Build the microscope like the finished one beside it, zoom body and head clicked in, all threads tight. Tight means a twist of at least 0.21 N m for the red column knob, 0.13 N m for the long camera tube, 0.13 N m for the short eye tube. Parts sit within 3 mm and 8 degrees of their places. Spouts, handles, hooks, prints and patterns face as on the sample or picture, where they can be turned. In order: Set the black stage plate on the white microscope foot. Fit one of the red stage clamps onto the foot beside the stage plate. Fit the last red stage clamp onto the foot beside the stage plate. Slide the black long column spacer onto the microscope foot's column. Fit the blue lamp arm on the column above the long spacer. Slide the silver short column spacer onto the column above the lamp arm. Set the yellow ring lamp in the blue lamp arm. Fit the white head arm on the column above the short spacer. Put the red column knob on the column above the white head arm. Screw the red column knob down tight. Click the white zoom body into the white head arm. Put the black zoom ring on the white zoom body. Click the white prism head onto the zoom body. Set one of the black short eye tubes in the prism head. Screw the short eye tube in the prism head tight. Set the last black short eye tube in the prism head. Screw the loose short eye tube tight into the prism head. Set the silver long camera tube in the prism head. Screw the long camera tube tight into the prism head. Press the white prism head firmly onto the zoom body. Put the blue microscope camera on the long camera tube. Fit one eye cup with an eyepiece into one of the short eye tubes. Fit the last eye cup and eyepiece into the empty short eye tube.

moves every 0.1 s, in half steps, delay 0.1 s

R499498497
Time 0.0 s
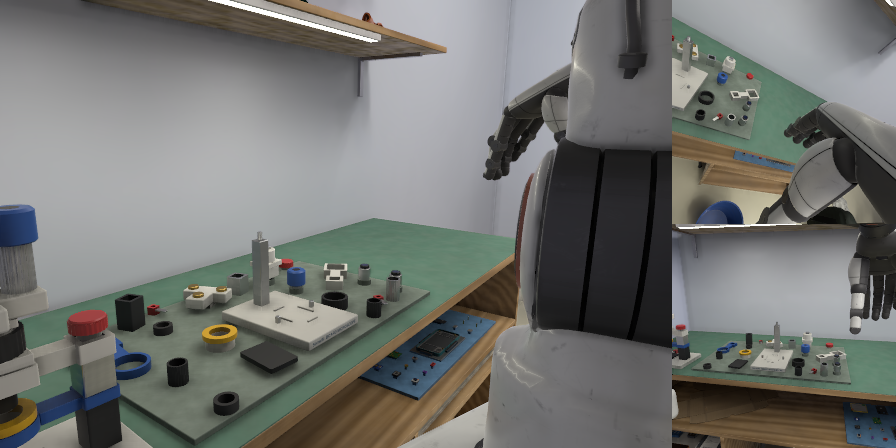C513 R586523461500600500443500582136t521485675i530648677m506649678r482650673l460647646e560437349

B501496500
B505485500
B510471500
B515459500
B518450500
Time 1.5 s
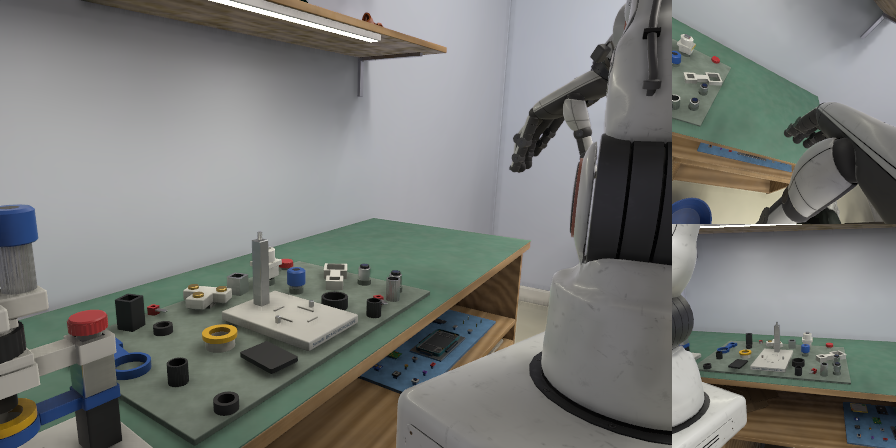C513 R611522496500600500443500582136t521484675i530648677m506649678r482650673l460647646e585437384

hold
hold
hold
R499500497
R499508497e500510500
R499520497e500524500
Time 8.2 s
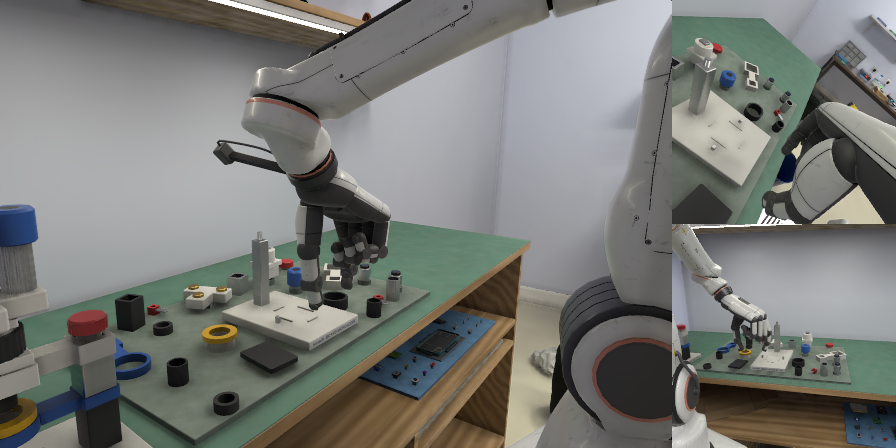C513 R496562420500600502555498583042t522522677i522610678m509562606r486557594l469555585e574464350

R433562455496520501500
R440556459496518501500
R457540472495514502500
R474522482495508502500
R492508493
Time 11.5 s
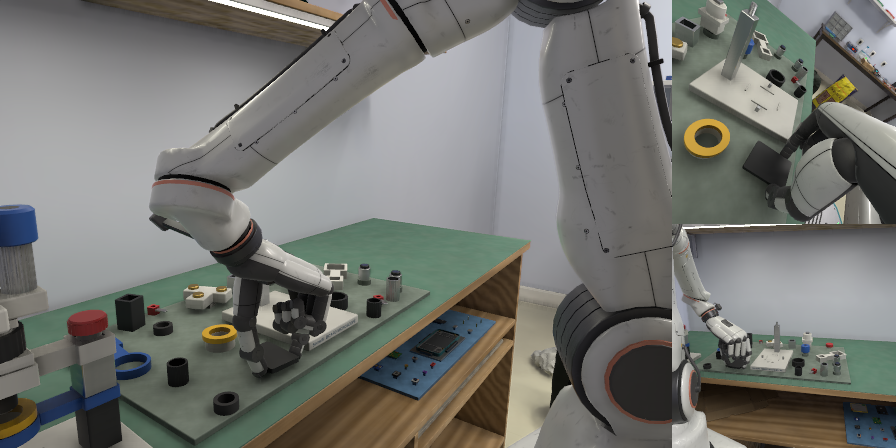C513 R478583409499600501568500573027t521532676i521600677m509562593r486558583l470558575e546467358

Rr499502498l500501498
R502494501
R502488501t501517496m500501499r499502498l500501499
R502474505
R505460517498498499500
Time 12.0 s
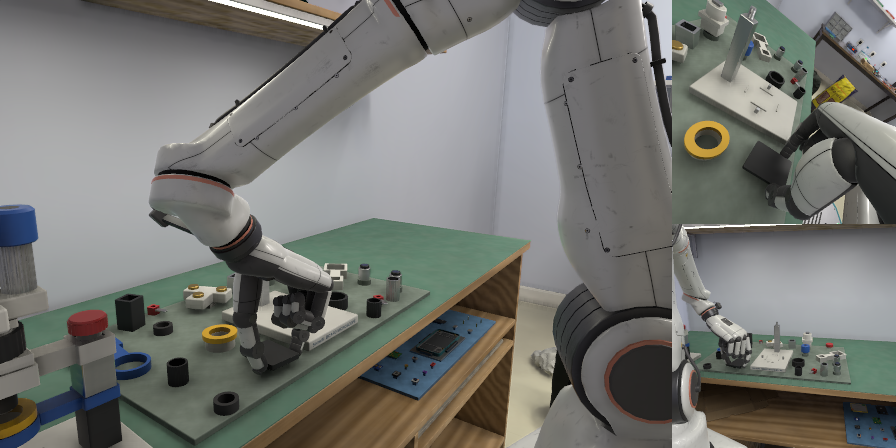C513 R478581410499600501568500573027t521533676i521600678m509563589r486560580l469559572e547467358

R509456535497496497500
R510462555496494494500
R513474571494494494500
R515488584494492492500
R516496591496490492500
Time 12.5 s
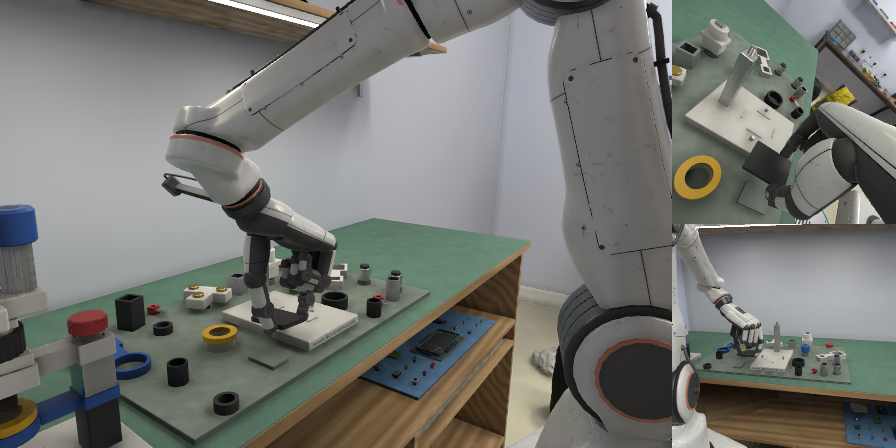C513 R481572423504600496565501576028t521533676i521600678m509564589r486560579l469559572e549466360

R516500586496492492500
R514502573496494494500
R511508557498494495500
R508512537
R504514518503498499500
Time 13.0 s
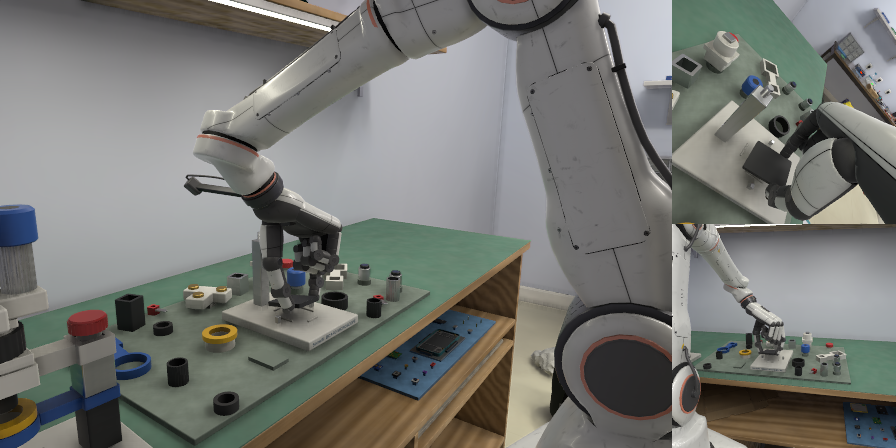C513 R485573443511599491559501580028t521533676i521600678m509564589r486560579l469559572e543469368

R502512505
hold
hold
hold
hold
R501502496506500502500
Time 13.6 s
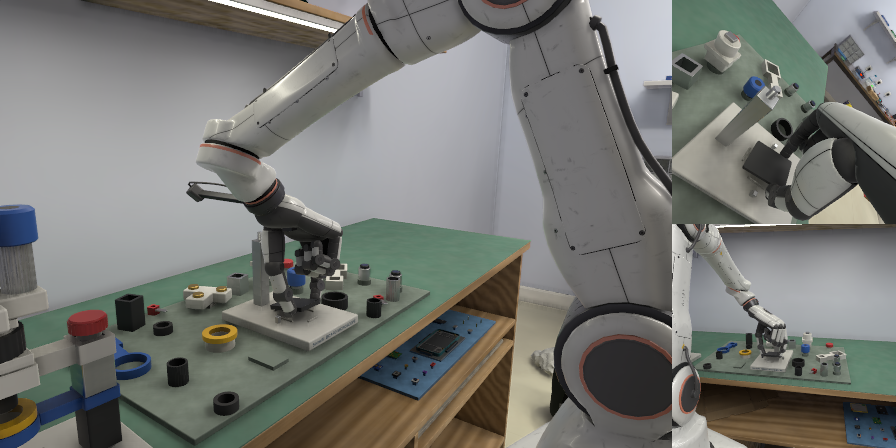C513 R485575445511599492559500581028t521533676i521600678m509564589r486560579l469559572e542469369

R501504496509500503500
R501506496
R503508499502500501500
R502508501
R503506499
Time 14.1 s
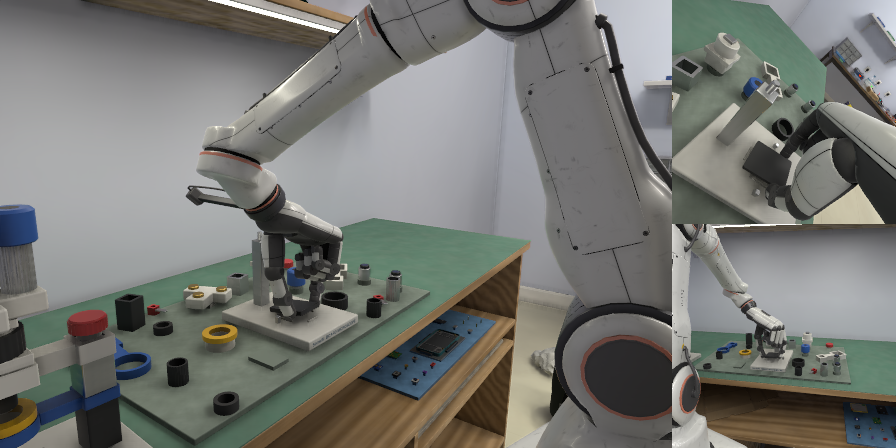C513 R485577445510599496559497581028t521533676i521600678m509564589r486560579l469559572e543469368

R503504499
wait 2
Rt501512498i502486497
Rt500504499i501495499
Rt500499500i500501500
Rt500499500i500501500
Rt500498500i500502500
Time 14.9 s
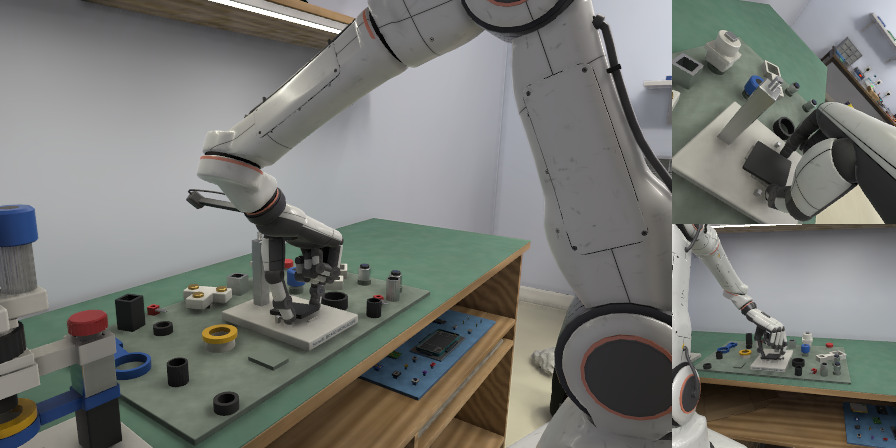C513 R485578445510599496559497581030t521532676i521602678m509564589r486560579l469559572e542469369

Rt500498500i500502500
Rt500496500i500503500
hold
Rt501496500i500501500
Ri500499500
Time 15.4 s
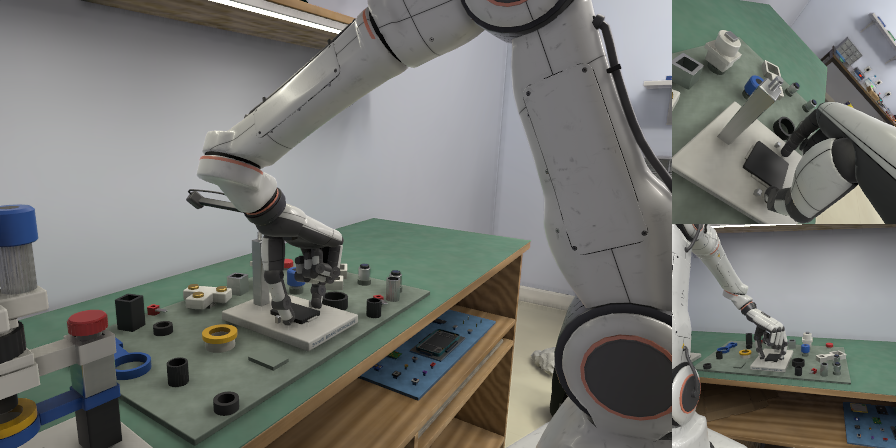C513 R485578445510599496559497581035t521528676i521606678m509564589r486560579l469559572e542469369

Ri500499500r501500500l499500500
Rt500499500
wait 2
R502496501r499500500l501500500
R502490501
R503480499m500499505r499499502l501500502
R503462499i500501500m500499508r500499505l502496504
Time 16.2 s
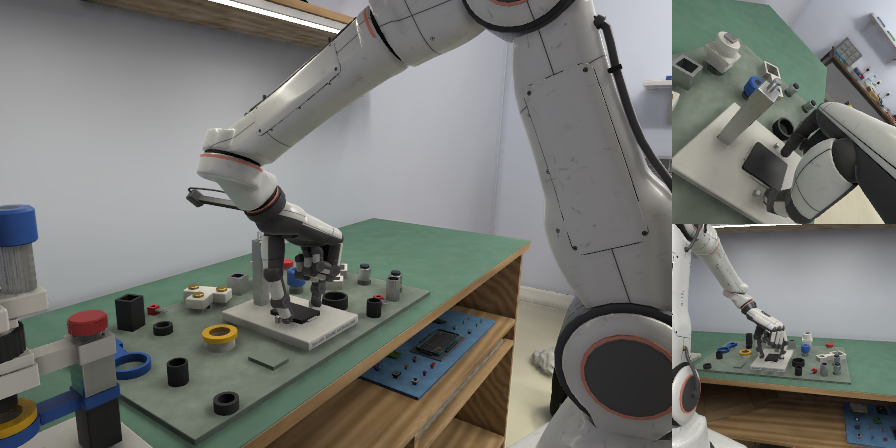C513 R485577445510599496559497581036t521527676i521605678m509564589r486560580l468559572e542469368

R502444501m500499508r500496507l501498506
R502428501m500500509r500498509l501498508
R498416499t500502500i500498500m500499509r500499509l501499508
R486412503501498504500t500508500i500492500l501499506
R469414508500496506500t500511500i500489500r500500503
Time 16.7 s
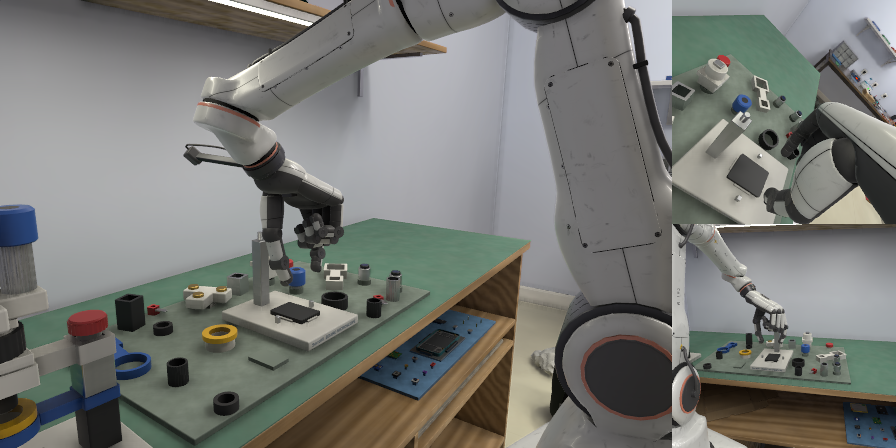C513 R484559445509600497559497581034t521528676i521605678m509562604r486557592l470556583e547467365

R447424511499494508500t500511500i500489500
R427438514500492513500t500509500i500494500
R412456520499490515500t500501500i500495500
R405474521500490517500t500501500i500496500
R405490521501490520500t500502500
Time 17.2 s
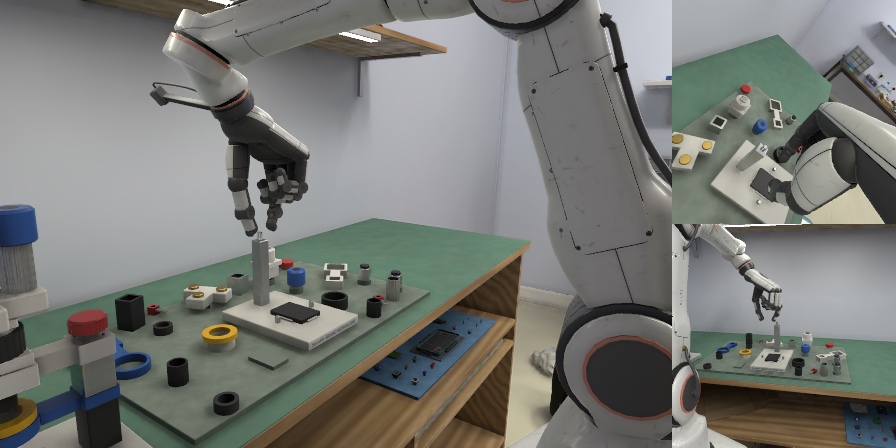C513 R465542449499600497553503585015t521540676i522592678m509561605r486557594l470556585e543469367

R403498521501488520500
R401510520501488520500t500499500
R403524521501488520500t500503500i500494499m500500499r500500499l500500499
R408540520503490520500t500501500i499500500m500501500r500500501l501500500
R414554520503490520500t500503499i500497499r500501500
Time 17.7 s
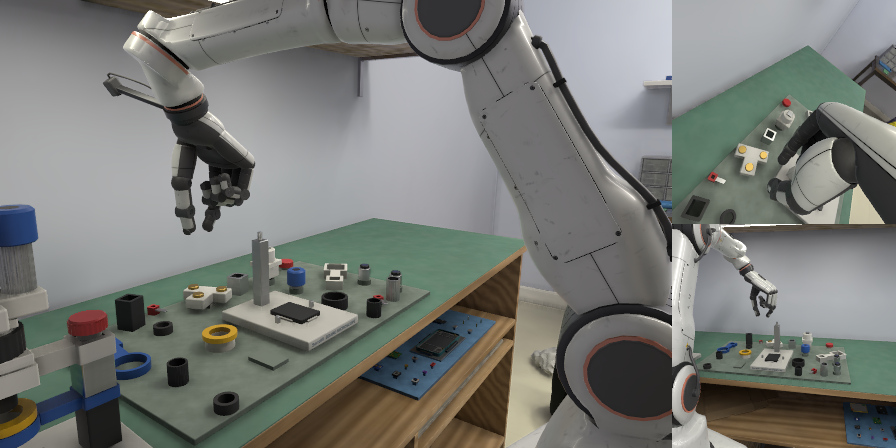C513 R438544454484599496543510590010t522543676i522587678m509561605r486557593l470556584e530475374

R422564517504492518500t500500501i500503500r500500501
R429572513503492516500t500500501
R443582509503494514500
R461586509502496511500
R480578503
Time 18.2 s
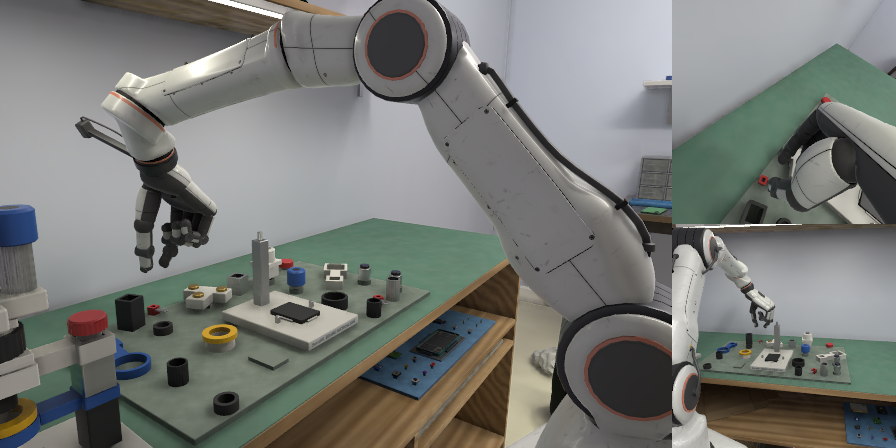C513 R417564458473596496535513593011t522543677i522589678m509562605r486557594l470555585e519484379

R496566501
R501546498
R503528499501500503500
R503512499
hold
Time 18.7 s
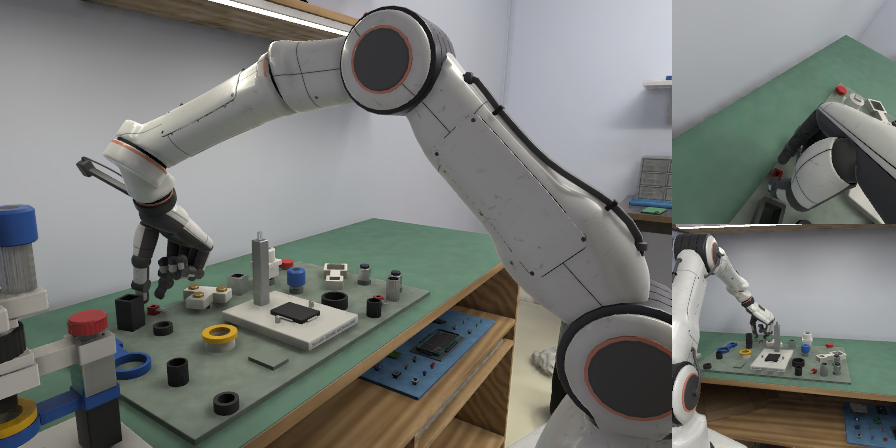C513 R415578459471596497534514593011t522543677i522589678m509562605r486557594l470555585e516487381

hold
hold
R504502499
R506508500500502500500
R504514501
R502518501t500504500i500499501
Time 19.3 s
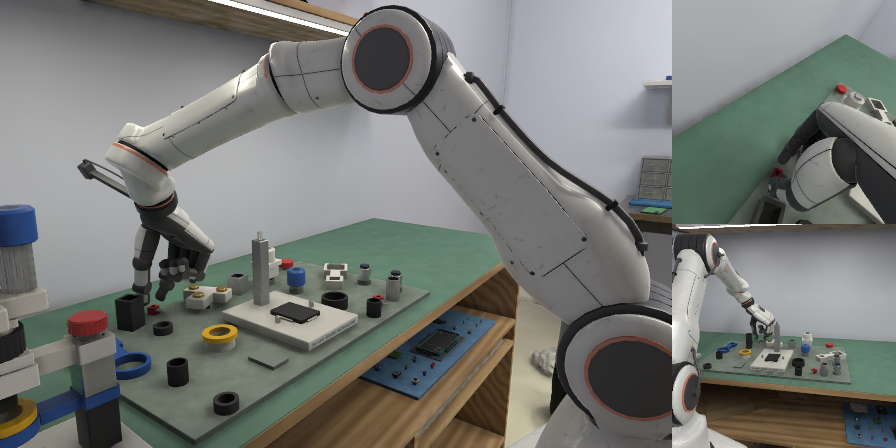C513 R416579459471596497534514593011t522543677i522589678m509562605r486557594l470555585e516487381

R503514499t500506500i500494501
R503508499t500506499i500496500
Rt500505500i501494500
Rt500504499i501495499r500500499
Rt500509497i501490497m500499496r500500496l500501497
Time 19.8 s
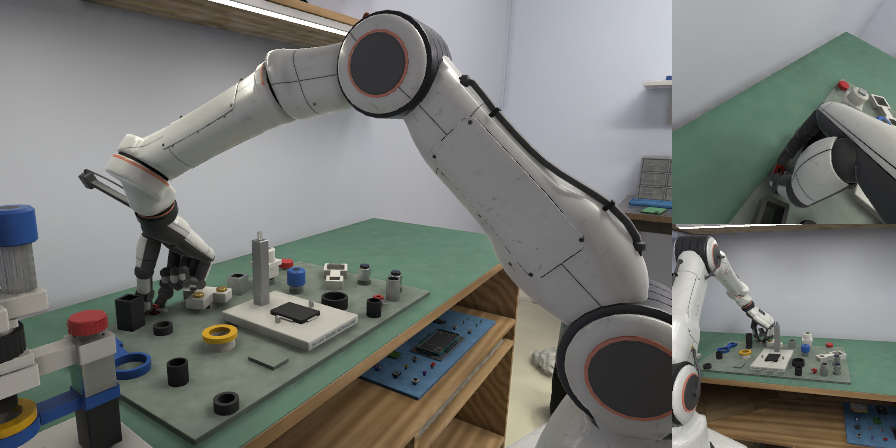C513 R416582459471596497535514593003t522549677i522585678m509562605r486557594l470555585e515487381

Rt501514495i502486495l500500496
Rt501514495m500500495r500500496l501500496
R504490499t501515496i502487496m500500495r500500496l501501496
R506478500500502500500r500500496
R513458500500508500500m500500496r500501496l500501497
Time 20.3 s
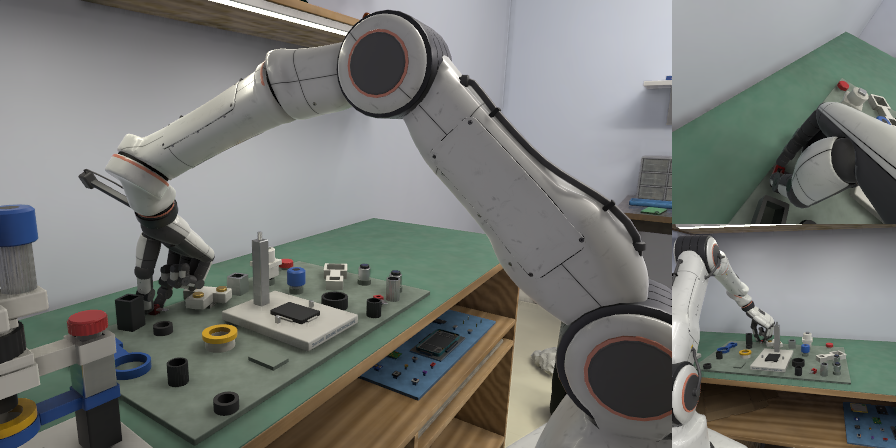C513 R416582459471596497535514593001t521551676i523582678m509562600r486557589l470556580e515487381

R520440499499514497500t502514495i502486495m500500496r500501496l500501497
R531424496498522495500
R540418495496528494500t502513496i502488496m500500496r499501496l500501497
R546412497496532494500
R550414497496534492500t503515496i502487496m500500496r499501497l500501497
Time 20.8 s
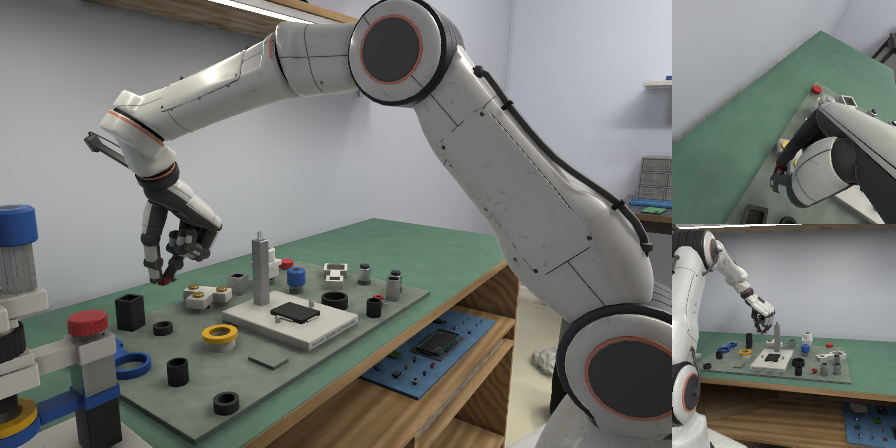C513 R422565458473596500550514586001t521550676i523582678m509562594r486558583l470558575e518484379

R550418497496536492500m500501497r500502498l500501498
R550420497496536492500
R550434497498536493500
R548454496498536493500t502513496i502488496m500501499r499502499
R550474497498536493500t502512496
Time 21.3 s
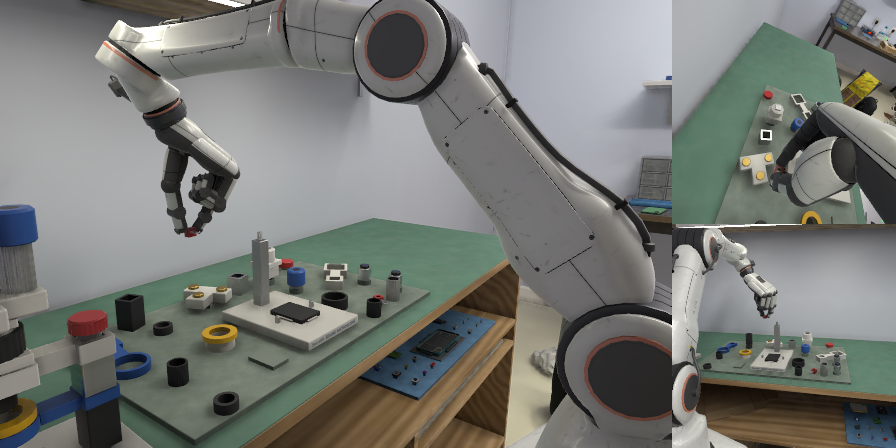C513 R436544458478597507576513564001t522551676i522582678m510564590r486560580l469559572e519484379

R550488497498538495500i502489496
R550496497499536496500
R552500497499536496500t502513496
R553502495499536496500t502514496i502487496
R550502497499538496500
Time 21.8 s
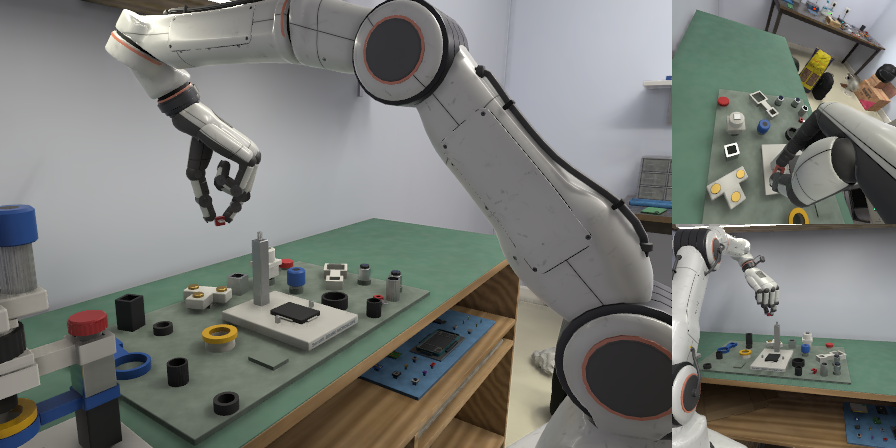C513 R449540457484598513594511534002t522551676i523582678m510564589r485561579l469560572e519484381

R550500497501538496500
R550502497501536496500t502514495
R550502497501536498500
R551502495501536498500
R554502496503538499500
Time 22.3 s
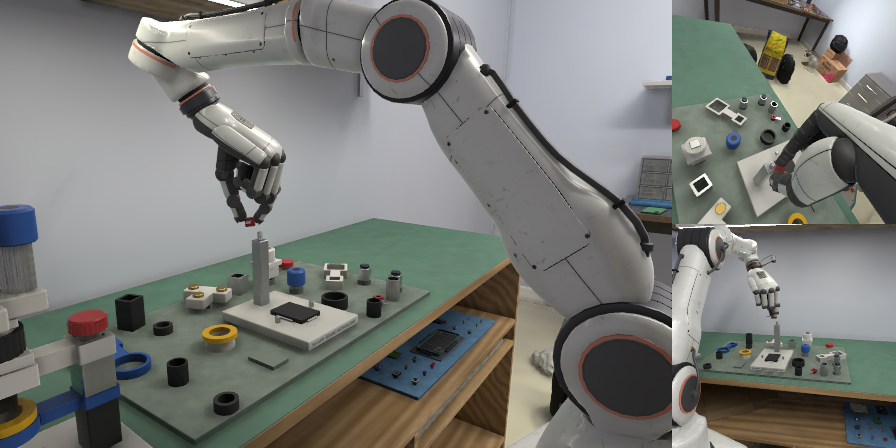C513 R463540457491598519600509500001t522551676i523583678m510564589r485561579l469560572e521483383

R553508495504538499500
R550524497504536499500
R552540497504536501500
R552558497504536501500
R550572497504534501500
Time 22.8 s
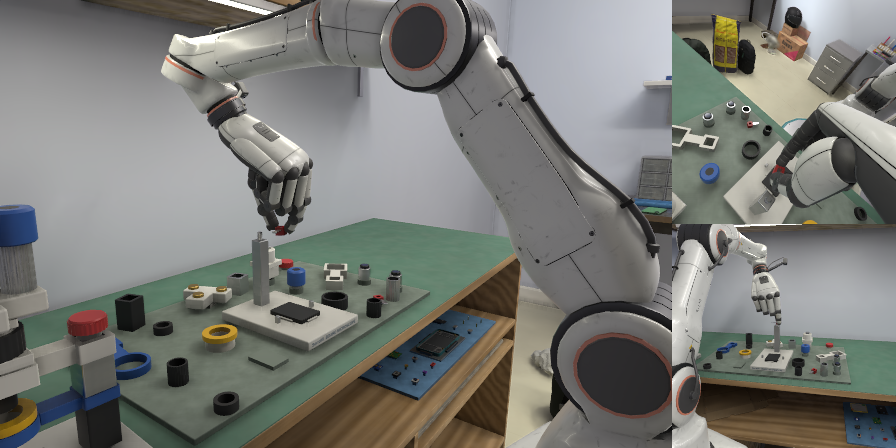C513 R476545457498597525593511466001t522551676i523583678m510564589r485561579l469560572e527480384

R544580495504532501500
R538578495503528503500
R529570496503520503500
R520562497501512503500
R509540499
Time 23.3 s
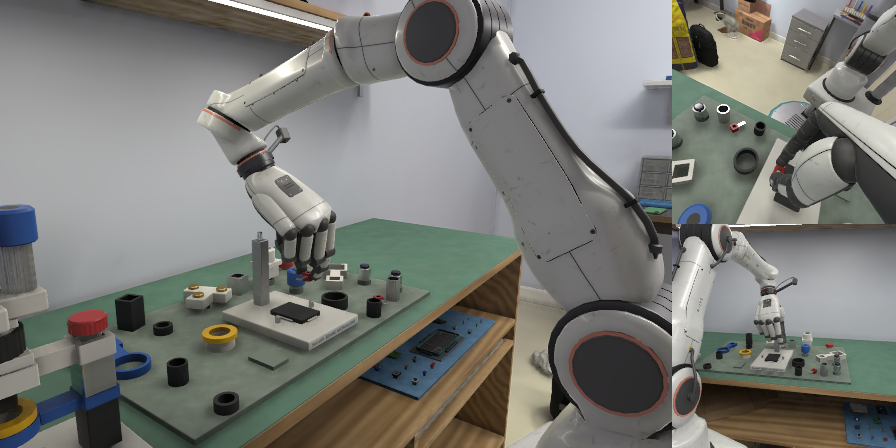C513 R488567456504596529580515442001t522551676i523583678m510564589r485561579l469560572e531479386

R504524499
R503508499
hold
hold
hold
